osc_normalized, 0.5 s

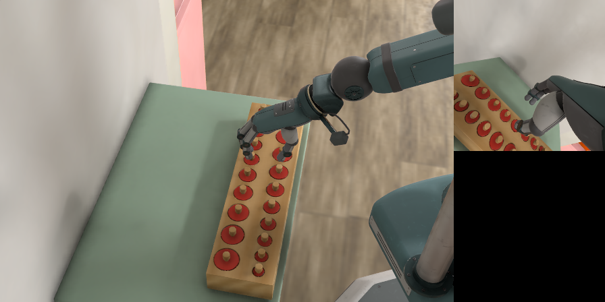R 207 409 187, 5 13 -99, 37 92 14, 46, tips 15 16 124, 23 77 126, 7 77 125. Base. Camera -516 673 1062, 64 -17 -75, -27 -96 -2

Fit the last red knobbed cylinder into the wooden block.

done
